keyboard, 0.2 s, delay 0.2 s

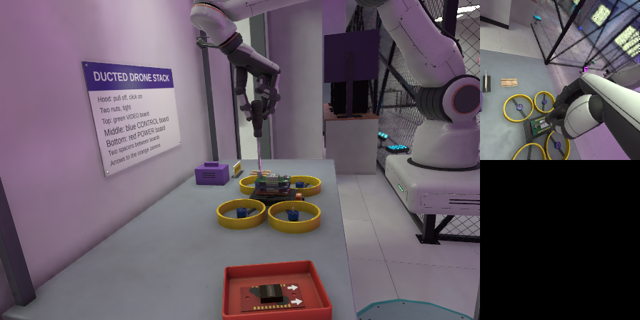R 44 74 836, -1 100 1, 88 1 48, 23, tips 22 43 177, 34 88 178, 9 87 178, -14 61 80, -31 59 72. Base. Camera 1215, -2 25 97, 100 8 0

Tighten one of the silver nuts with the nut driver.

> d1 s1 q2 x1 thumb -1 -12 2 index 1 6 1 middle 0 9 3
